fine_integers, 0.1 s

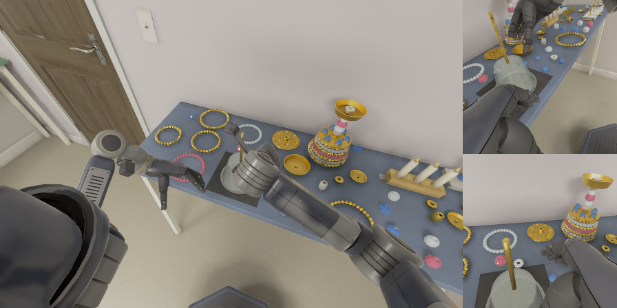R 487 112 145, 27 45 -85, 86 -51 1, 96, tips 15 -15 122, 21 108 123, 4 108 124, -12 109 120, -28 106 101. L 324 263 94, -31 -37 -88, -77 64 0, 96, tips 15 12 123, 21 -106 124, 4 -106 125, -13 -107 122, -28 -104 102. Base. Camera 105 29 628, 60 23 -76, 36 -93 0
48694,11243,14454,-24256,-13912,-6917,9600,1515,-1454,12206,2055,10770,12338,361,10845,12409,-1218,10873,12023,-2844,10600,10096,32376,26286,9399,11302,-24213,2950,9600,1502,1200,12308,2111,-10567,12423,399,-10621,12530,-1255,-10690,12154,-2815,-10437,10222,0,0,0

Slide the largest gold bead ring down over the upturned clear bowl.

47781,9754,17092,-24268,-13926,-6876,9600,1521,-1375,12247,2050,10790,12330,366,10861,12405,-1213,10879,12018,-2835,10606,10091,32395,26316,9382,11307,-24213,2929,9600,1502,1200,12308,2111,-10567,12423,399,-10621,12530,-1255,-10690,12154,-2815,-10437,10222,0,-5,1
